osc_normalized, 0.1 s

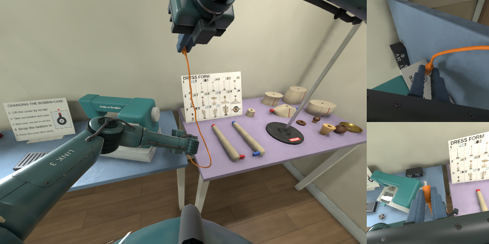R 488 21 487, 71 36 -61, 40 -91 -7, 12. L 586 110 41, 66 57 -50, -64 7 -76, 13. Base. Head 3 38. Camera 116 4 527, 79 4 -61, 5 -100 0

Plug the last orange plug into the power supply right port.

[0.000, 0.000, 0.000, 0.000, 0.000, 0.000, 1.00, 0.003, 0.015, 0.003, 0.007, 0.000, 0.007, 1.00, 0.000, 0.000, 0.000, 0.000, 0.000]
